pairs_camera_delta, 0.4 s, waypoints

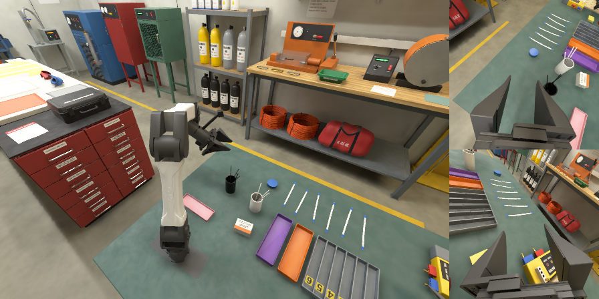R 549 324 458, -28 -35 89, 73 -69 -4, 75. L 18 -21 774, 78 54 32, -18 68 -71, 50. Camera 656, 0 -77 -64

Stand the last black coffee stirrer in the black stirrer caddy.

R: position x=+0 y=+0 z=+0 | L: position x=+5 y=-3 z=+11 rotation rx=+0.1 ry=-0.3 rz=+0.5
